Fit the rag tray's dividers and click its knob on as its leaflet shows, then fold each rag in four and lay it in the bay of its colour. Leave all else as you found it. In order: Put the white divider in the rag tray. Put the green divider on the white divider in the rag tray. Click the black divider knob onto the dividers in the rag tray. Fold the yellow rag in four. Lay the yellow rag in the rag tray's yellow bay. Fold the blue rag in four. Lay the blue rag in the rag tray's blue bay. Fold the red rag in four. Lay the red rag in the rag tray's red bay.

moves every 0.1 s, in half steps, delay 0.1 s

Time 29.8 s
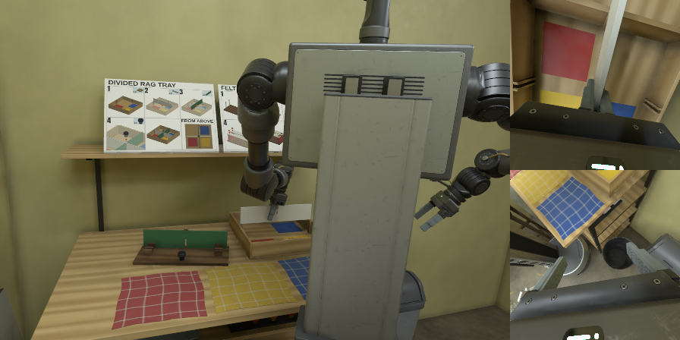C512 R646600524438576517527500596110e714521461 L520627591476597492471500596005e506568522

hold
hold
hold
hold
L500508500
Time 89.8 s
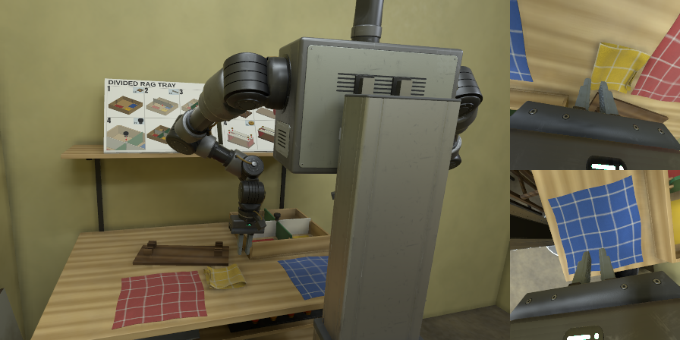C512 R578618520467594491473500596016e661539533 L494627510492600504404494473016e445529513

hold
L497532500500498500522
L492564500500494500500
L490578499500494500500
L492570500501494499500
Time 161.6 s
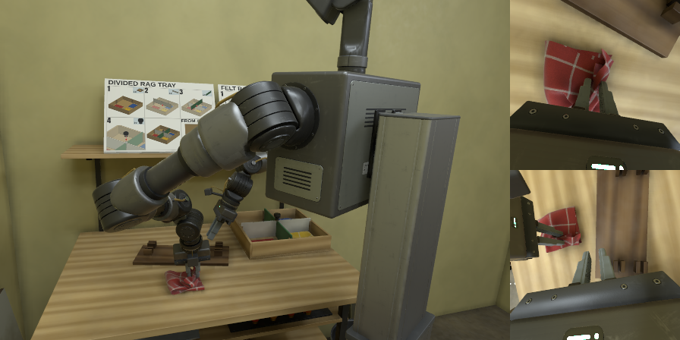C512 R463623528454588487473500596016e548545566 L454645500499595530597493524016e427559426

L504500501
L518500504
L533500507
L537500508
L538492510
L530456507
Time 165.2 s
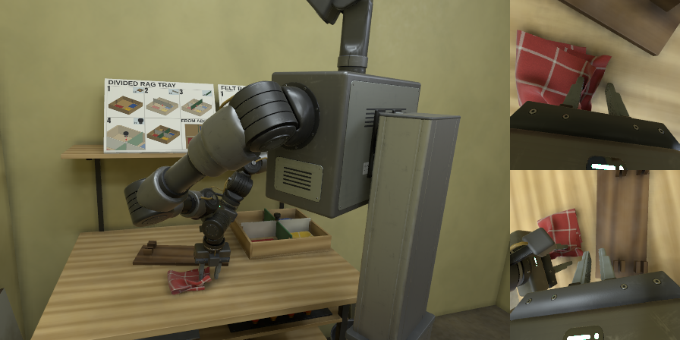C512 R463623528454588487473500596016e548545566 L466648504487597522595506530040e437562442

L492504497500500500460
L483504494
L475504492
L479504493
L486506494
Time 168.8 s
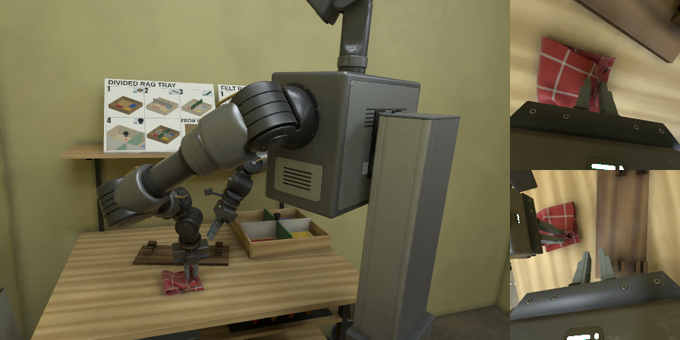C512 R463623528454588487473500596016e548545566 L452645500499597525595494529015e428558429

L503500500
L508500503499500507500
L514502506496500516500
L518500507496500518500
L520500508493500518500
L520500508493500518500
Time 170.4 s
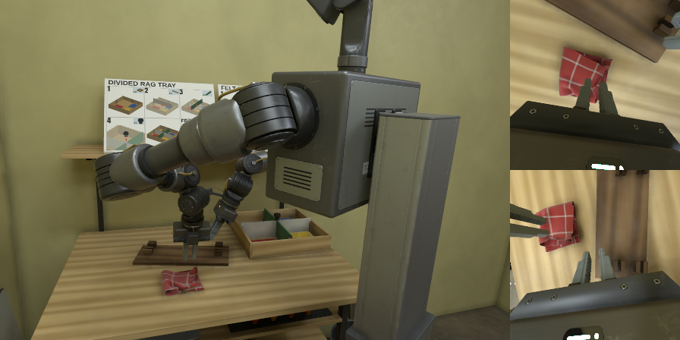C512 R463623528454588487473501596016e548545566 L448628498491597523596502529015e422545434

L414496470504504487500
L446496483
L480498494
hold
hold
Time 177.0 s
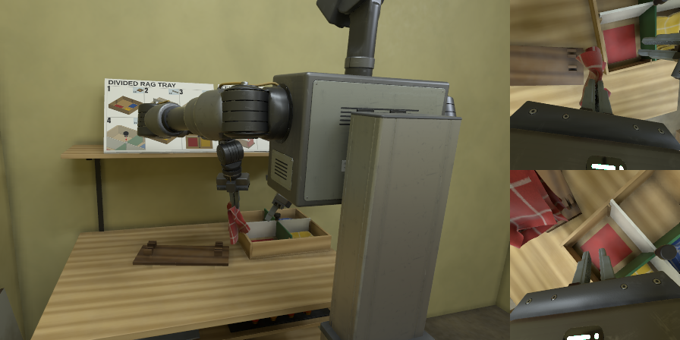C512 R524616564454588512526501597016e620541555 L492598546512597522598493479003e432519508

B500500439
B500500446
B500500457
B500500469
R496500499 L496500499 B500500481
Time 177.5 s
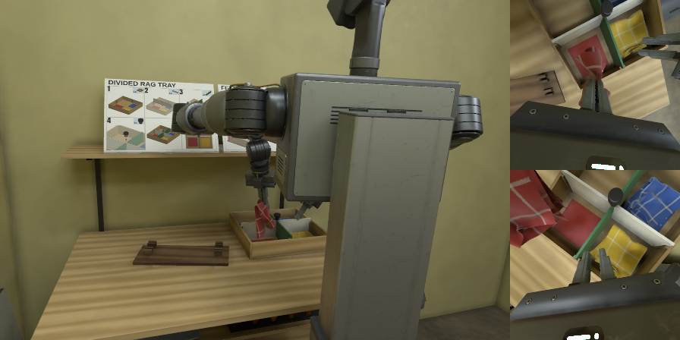C512 R550616569457588521544501590016e640541542 L515598557516597520592493460003e447519530

hold
R496498499 L496500499
hold
hold
hold
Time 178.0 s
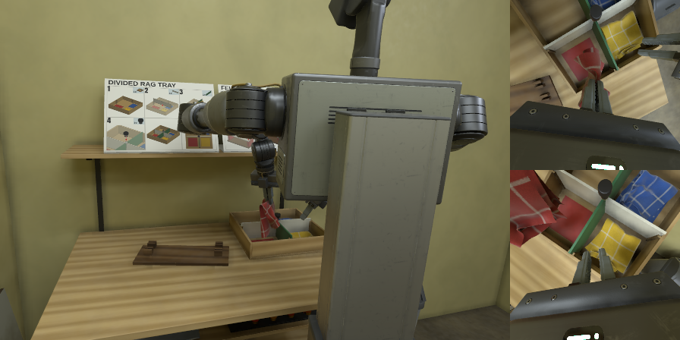C512 R552616569457588522546500589016e641541541 L517598558517597519591493458003e448519531

hold
hold
L503506486504514504500e504490504
L508510472510526507500e510484507
L511512463513532510500e514490508
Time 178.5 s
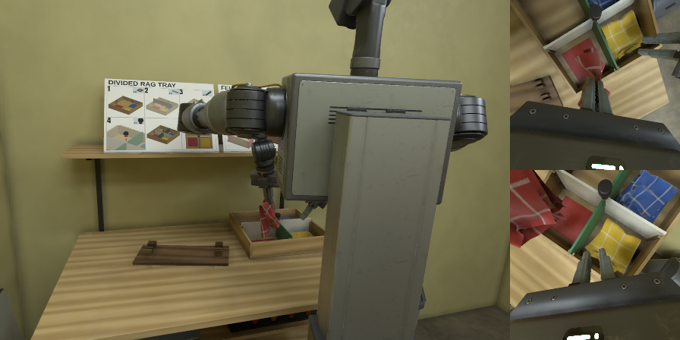C512 R552616569457588522546500589016e641541541 L517598557516597520589494455003e448518532

L513512465510534510500
L511514466510534510500
L510514465510532510500
L510514465513532510500
L511512466513532510500
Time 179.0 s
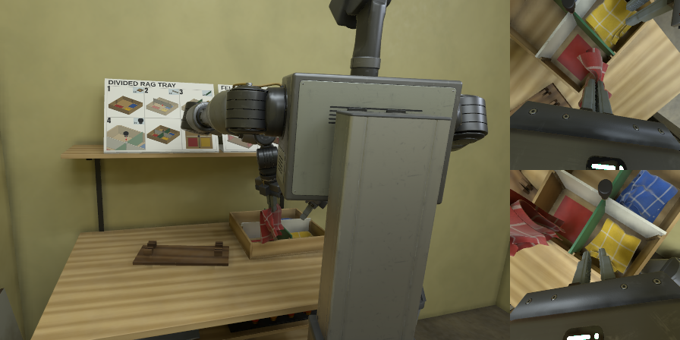C512 R552616569457588522546500589016e641541541 L520602547514596526570508429002e453519534

L513512465511534511500e528500514
L513514465510532510500e534488517
L511514466510532510500e533492515
L511512466510532510500e531508511
L511512463511534511500e537518511
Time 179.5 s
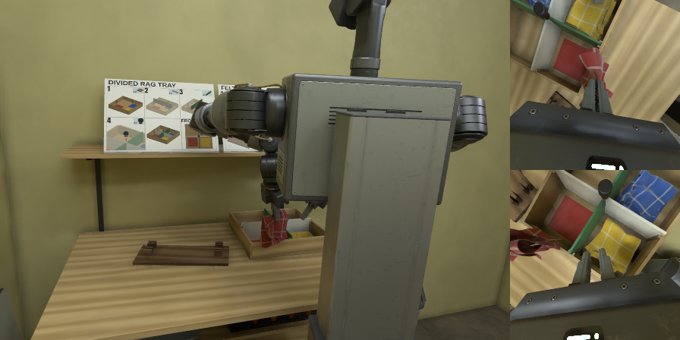C512 R552616569457588522546500589016e641541541 L524606538514594531545522413002e461520537

L511512466511530508500e538510513
L508508480507518504500e527498510
L503502494503508503500e510498504
hold
hold
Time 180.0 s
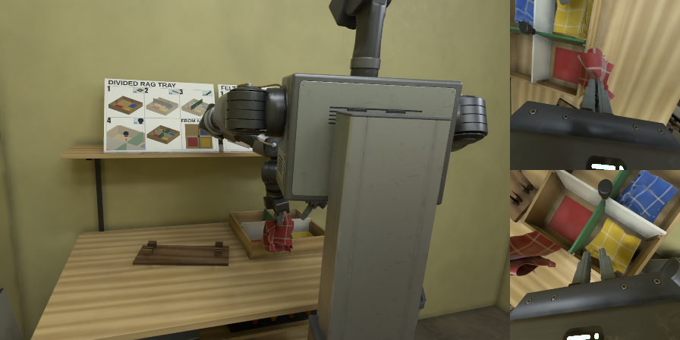C512 R552616569457588522546500589016e641541541 L526608532515592535528530409003e466521539

hold
hold
hold
hold
hold
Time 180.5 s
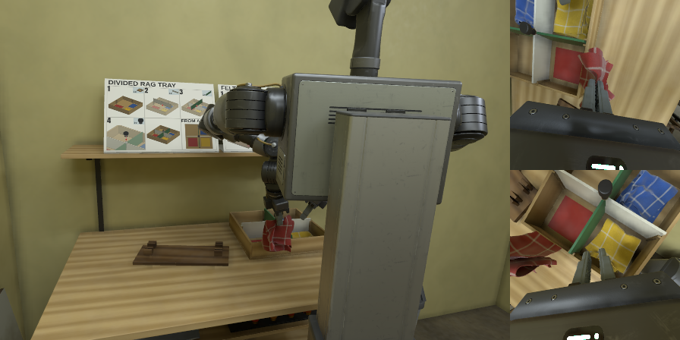C512 R552616569457588522546500589016e641541541 L525608532515593535527530409003e466521539

hold
hold
hold
L490518535
L479536572
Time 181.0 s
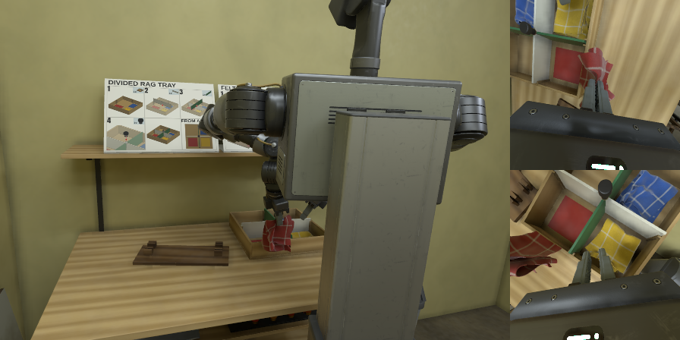C512 R552616569457588522546500589016e641541541 L525608533515593535527530408003e464522538

L470538586e424524463
L470528583
L476524578
L480528574
L482532567
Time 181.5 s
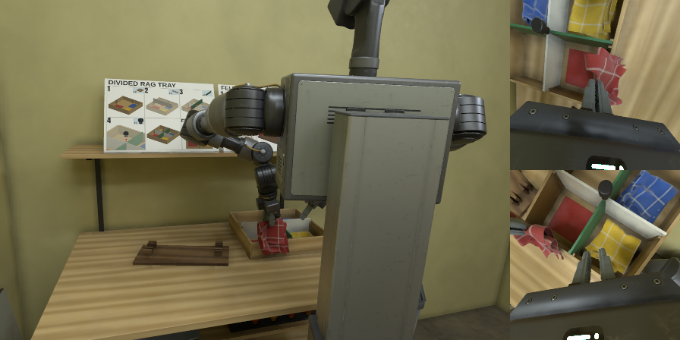C512 R552616569458588522546500589016e641541541 L519616552515593534528529408003e452526532

L482538561
L480542557e501516496
L483544551
L486542545
L490540538
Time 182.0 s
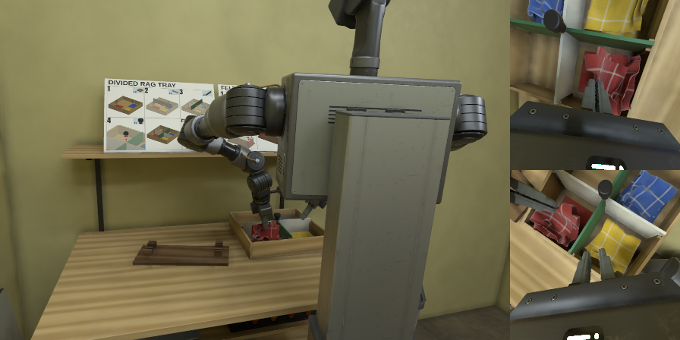C512 R552616569458588522546500589016e641541541 L514628569515593534528529408003e451532530

L490540533
L490540530
L493542524
L494538520
L496538516
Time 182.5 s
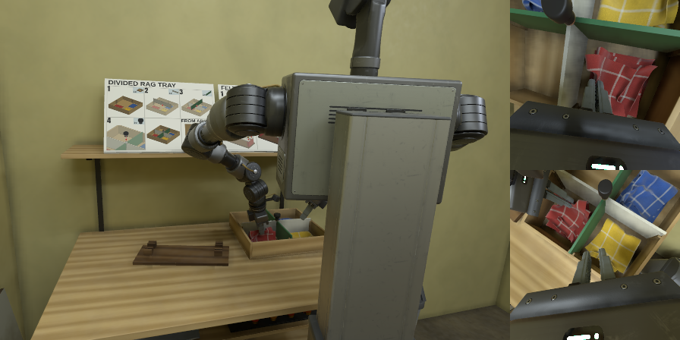C512 R552616569457588522546500589016e641541541 L512639577515593534528529408003e455539529

L494534514
L497524508
hold
hold
hold
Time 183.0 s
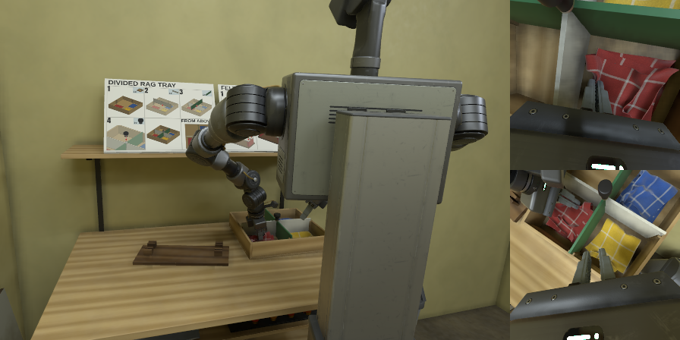C512 R552616569457588522546500589016e641541541 L511644580515593535527530409003e458542529

L500500500500500500517
hold
hold
hold
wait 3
L501482496e494484506
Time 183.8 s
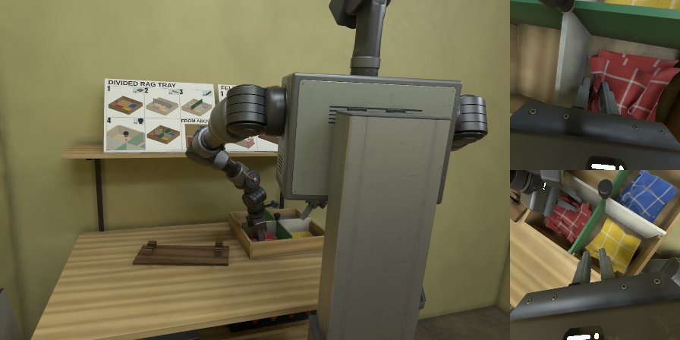C512 R552616569457588522546500589016e641541541 L511644580515592535528530409019e458542529

L503458492e486468509
L506436480e477460506
L511428460e470456501
L517428441
L522432429
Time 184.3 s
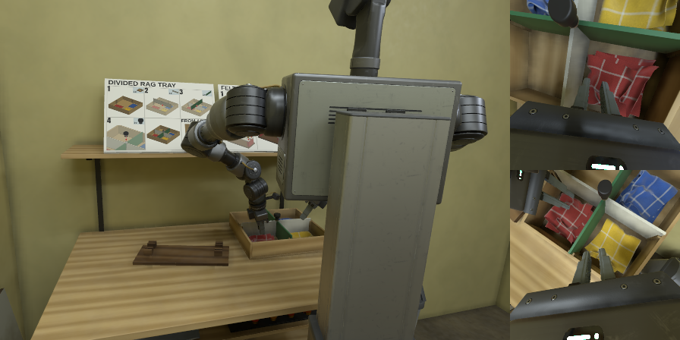C512 R552616569457588522546500589016e641541541 L512631574515592535528530409020e451532530

L527436422
L525444418
L518462439
L508484472
hold
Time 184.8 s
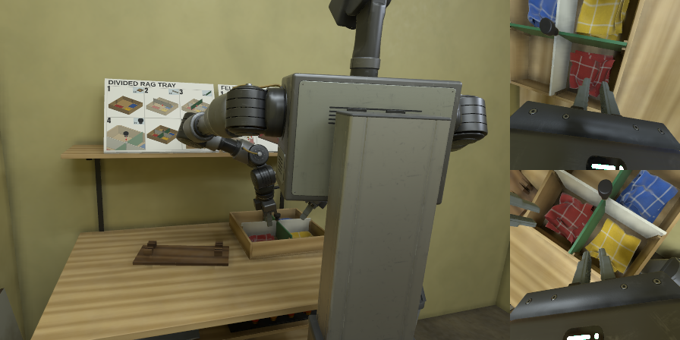C512 R552616569457588522546500589016e641541541 L518617556515592535527530409020e450528530

hold
hold
hold
L499520510484498504506e520498511
L494544520469498506500e535500518
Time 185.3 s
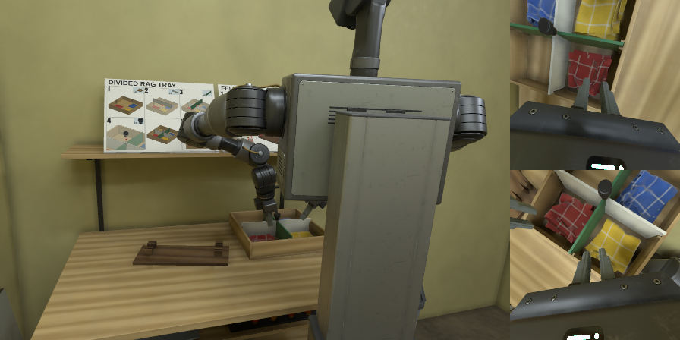C512 R552616569457588522546500589016e641541541 L518617556515592535528530409020e450528530

L492556525463498509500e548504523
L490556524463498509500
L492554520463498509500
L492550514466498509500
L496544510479498504500
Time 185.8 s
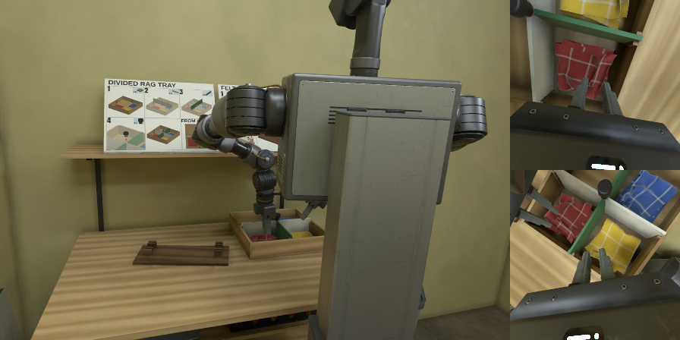C512 R552616569457588522546500589016e641541541 L516631562508600505528502404026e463530536

L497538508
L497536506
L499536501
L500534500
L500532500
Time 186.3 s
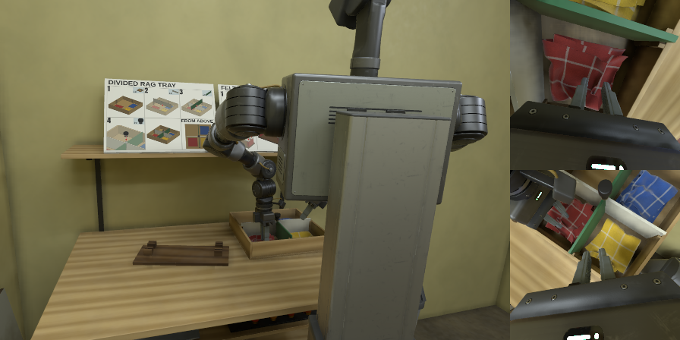C512 R552616569457588522546500589016e641541541 L515642564507600495529494405026e472538536

L500520500
hold
L500500500
hold
hold
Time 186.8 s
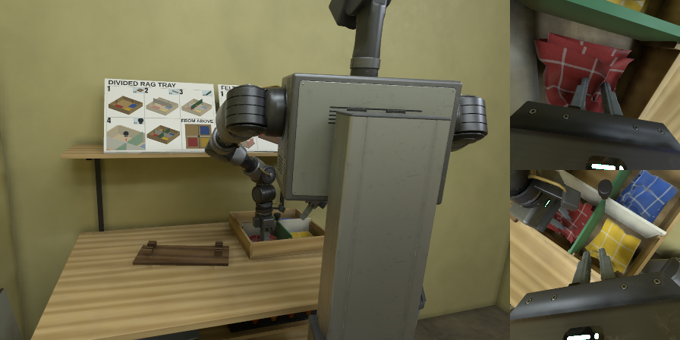C512 R552616569457588522546500589016e641541541 L515646564506600496529494404025e473540536

hold
L500500500500500500474
hold
hold
hold
hold
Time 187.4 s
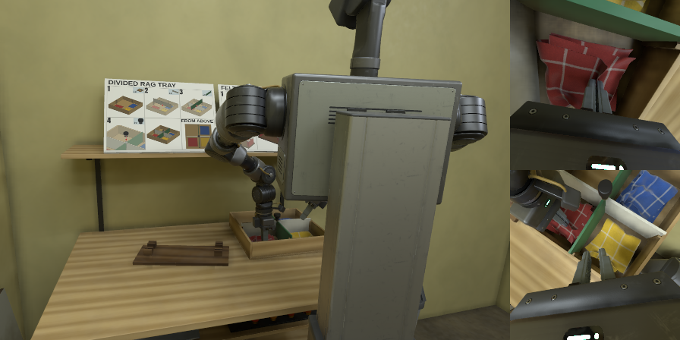C512 R552616569457588522546500589016e641541541 L515646564507600496529494404002e473540536

hold
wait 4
L501498496
L504496490
L507494484
L510498482
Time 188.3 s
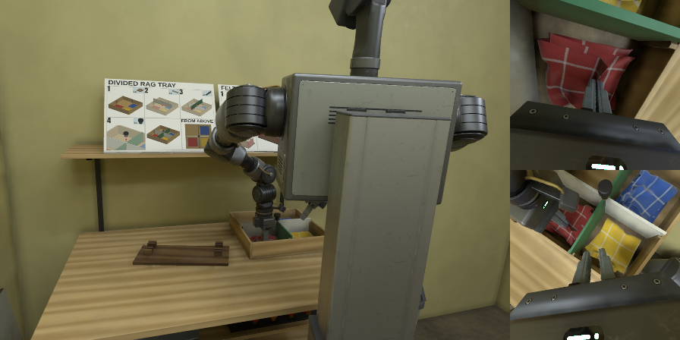C512 R552616569457588522546500589016e641541541 L516645562507600496529494405002e472539535

L510500479
L510502479
L507500484
hold
L501500499
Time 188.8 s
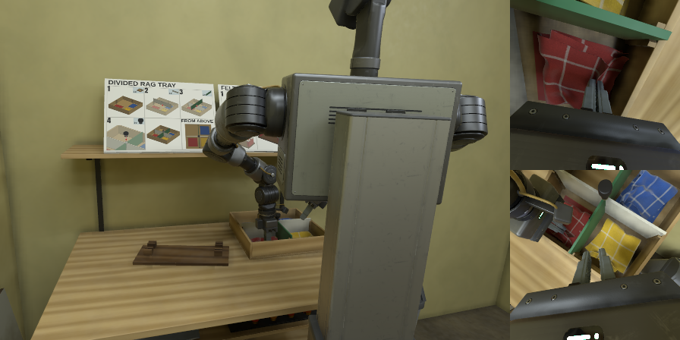C512 R552616569457588522546500589016e641541541 L518645558506600496529494404002e471540535

hold
hold
hold
L503498494492500497500
L504498487480500494500
L506498486476500493500
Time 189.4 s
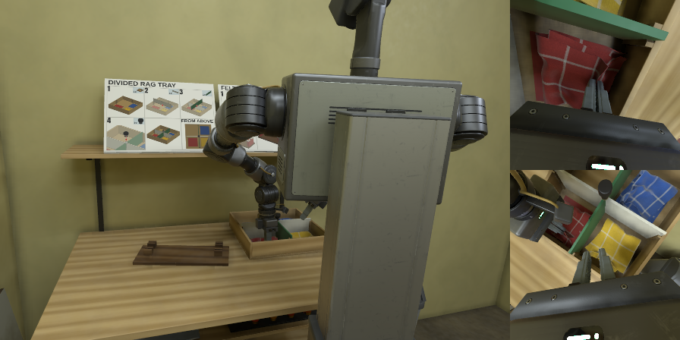C512 R552616569457588522546500589016e641541541 L518645557508599492529490405002e471540535

L506496486479500493500
L504496490486500494500
hold
hold
hold
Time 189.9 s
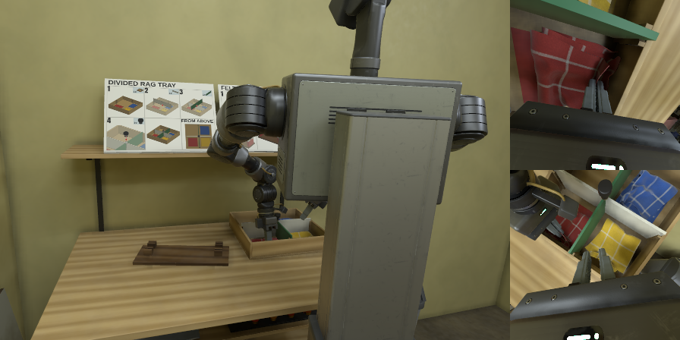C512 R552616569457588522546500589016e641541541 L519644555512597479528476407001e474541535

hold
L500500500500500500510
hold
L500500500
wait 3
L500494500
L500478503
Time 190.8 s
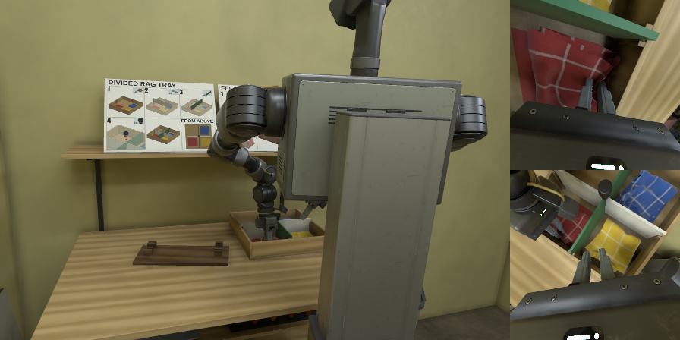C512 R552616569457588522546500589016e641541541 L519644555512597479528476407011e474541536

L499462504503500503500e489470509
L497448503510500504500e475458509
L497438500517500506500
L499434496525500506500
L500434492533500504500
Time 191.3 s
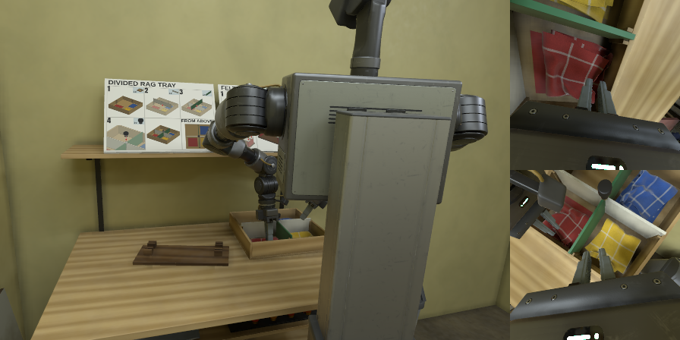C512 R552616569457588522546500589016e641541541 L519632555509599488529486405011e466531537

L501442484535500499500
L504448479535502496500
L506452475534502491500
L504458476531502491500
L503476486517500494500
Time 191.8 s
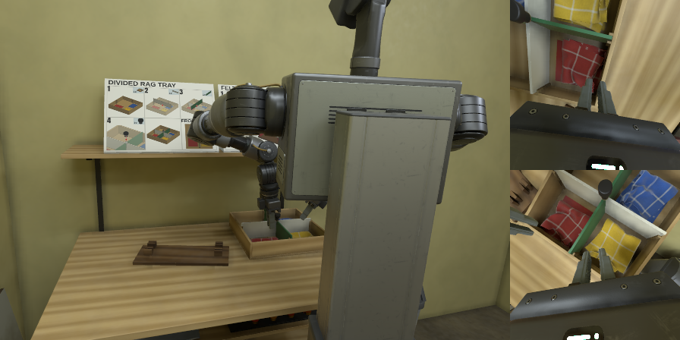C512 R552616569457588522546500589016e641541541 L520617550512597520528516405011e454526533

L501494496504500499500
hold
hold
hold
R508486469500500500540 L510486467500500500540e511488508
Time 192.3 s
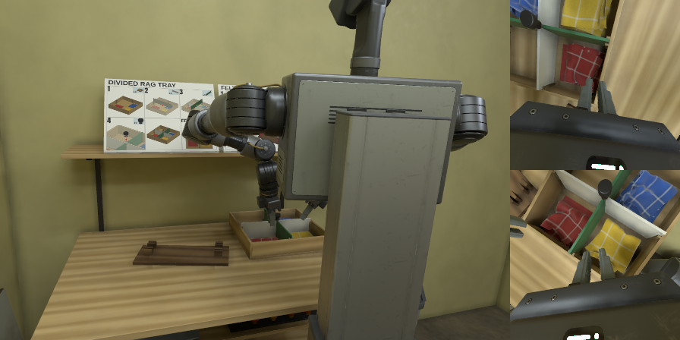C512 R552616569457588522546500589016e641541541 L520615550513596524529520406011e453526533

R518474436500500500540 L518474436500500500540e524482516
R524468422500500500540 L525466424500500500540
R527468422500500500540 L527468422500500500540
R524468425500500500540 L525468424500500500534e572460532
R521472431500500500532 L521472431e592440535
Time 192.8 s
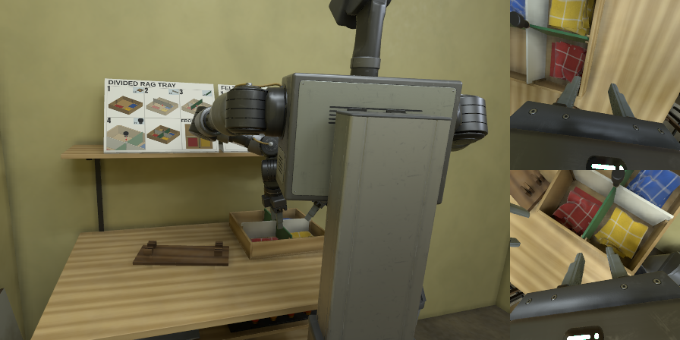C512 R557610554457588522546500589047e648540540 L524609535514596525529520406059e460522536

R513482456 L511482458499500501500e567452524
Le527482507
R500500497
hold
R497500500
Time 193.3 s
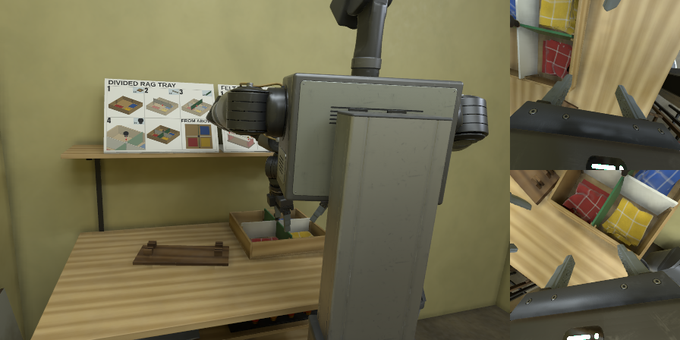C512 R560606545457588522546500589079e650539540 L527605525513596525529520406080e472514542

hold
hold
hold
hold
hold
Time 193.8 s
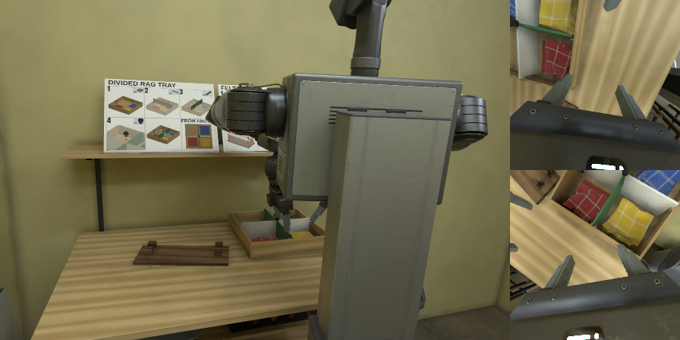C512 R560606545457588522546500589079e650539540 L527605526513596524529520406080e472514541

hold
hold
hold
hold
hold
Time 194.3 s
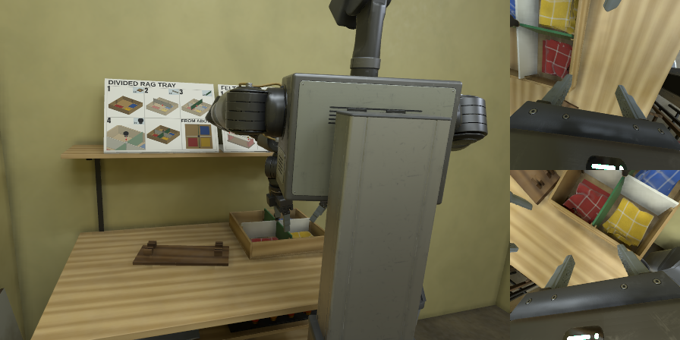C512 R560606545457588522546500589079e650539540 L527605526513596524529520406080e472514541

hold
hold
hold
hold
hold
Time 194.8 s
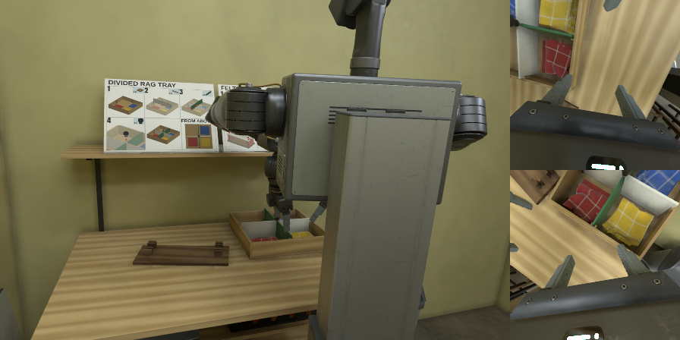C512 R560606545457588522546500589079e650539540 L527605526513596524529520406080e472514541

done
